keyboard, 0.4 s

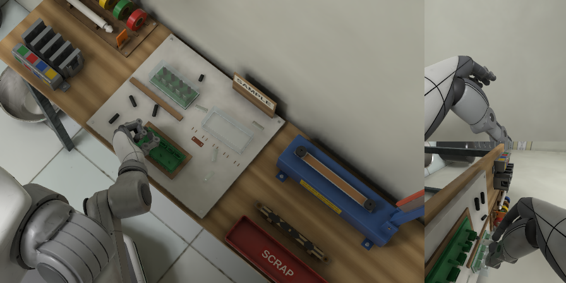R -136 1604 561, 54 55 64, -75 -4 66, 0, tips 18 40 122, 19 61 124, 7 48 70, -11 45 62. L -309 966 661, 96 28 -7, -17 33 -93, 104, tips 9 10 133, 25 -112 135, 7 -113 135, -11 -113 131. Camera 1665, 1 95 32, 100 -1 0

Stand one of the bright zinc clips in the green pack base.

R> a5 f7 w6 q1 l2 thumb 0 -1 1 index -1 1 0 middle 0 0 2 ring 0 0 1
